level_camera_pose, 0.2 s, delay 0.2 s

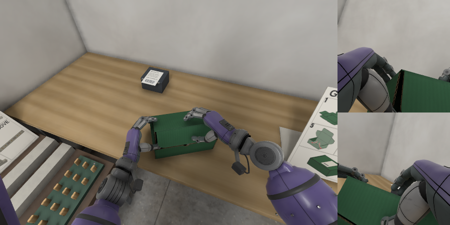R 77 432 298, -62 72 31, -32 -59 74, 53, tips 15 15 124, 21 84 126, 4 82 125, -12 84 121. L -42 456 308, 71 33 62, 36 59 -72, 64, tips 10 -5 121, 21 -84 125, 4 -84 125, -13 -85 122. Base. Camera 570, 0 76 65, 100 0 0
R519608325438572531468441574053t500500500i500500500m500500500r500500500 L490614327571533562536559428064t500500500i500500500m500500500r500500500 B500500500

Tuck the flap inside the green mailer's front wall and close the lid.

R519608325438572531468441574059t498495500m500502500r500501500 L485614324571534562536559428071t501506499
